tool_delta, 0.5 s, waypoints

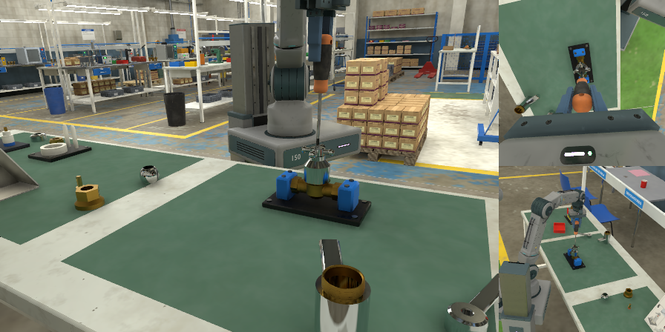R 125 24 684, -2 100 2, 56 0 83, 31. Base. Camera 325, -1 32 95, 100 4 0

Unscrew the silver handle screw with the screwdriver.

R500498502503499375490 B500500500
